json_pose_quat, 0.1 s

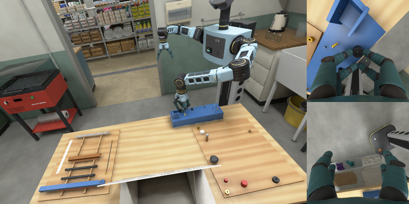R 362 -341 239, 0 0 -100, -87 50 0, 112, tips 19 -66 131, 19 66 131, -19 66 131, -19 -66 131. L 514 191 80, 0 0 -100, 36 -93 0, 18, tips 19 17 130, 19 -18 131, -19 -8 127, -19 8 127. Base. Camera 925 904 770, -23 -77 -60, -91 39 -14
{"right": {"position": [0.362, -0.341, 0.239], "rotation": [0.001, 0.500, -0.866, -0.002], "gripper": 0.112, "thumb": [0.019, -0.066, 0.131], "index": [0.019, 0.066, 0.131], "middle": [-0.019, 0.066, 0.131], "ring": [-0.019, -0.066, 0.131]}, "left": {"position": [0.514, 0.191, 0.080], "rotation": [0.001, 0.983, 0.185, -0.002], "gripper": 0.018, "thumb": [0.019, 0.017, 0.130], "index": [0.019, -0.018, 0.131], "middle": [-0.019, -0.008, 0.127], "ring": [-0.019, 0.008, 0.127]}, "base": [0.000, 0.000, 0.000]}

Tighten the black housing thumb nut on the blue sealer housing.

{"right": {"rotation": [0.002, 0.500, -0.866, -0.001]}, "left": {"position": [0.514, 0.202, 0.080], "rotation": [0.000, 0.994, -0.111, -0.002], "gripper": 0.004, "thumb": [0.019, 0.014, 0.130], "index": [0.019, -0.011, 0.129], "middle": [-0.019, -0.012, 0.130], "ring": [-0.019, 0.012, 0.129]}}
